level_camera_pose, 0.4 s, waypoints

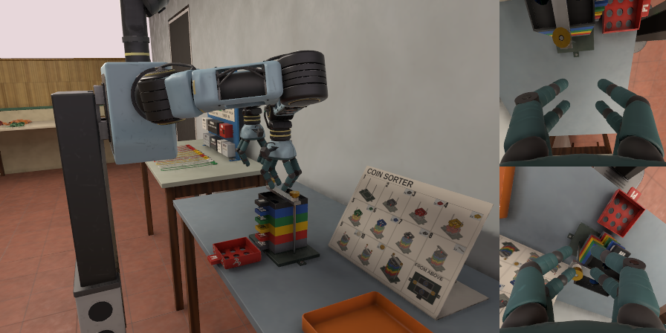R 84 310 998, 1 100 1, -80 0 60, 24, tips 19 -22 130, 19 19 130, -19 19 129, -19 -19 129. L 7 295 1244, 1 100 0, -95 1 -31, 40, tips 19 28 131, 19 -28 132, -19 -28 131, -19 28 131. Base. Camera 567, -1 25 97, 100 2 0
R521577499501600501420500560024t500500500i500500500m500500500r500500500 L502574561501600500405501469040t500500500i500500500m500500500r500500500 B500500500

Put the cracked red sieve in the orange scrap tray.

R498582482500600500400500492035t500496501i500507501m500507502r500493501 L482570578501600500405500469040t500501500m500501500
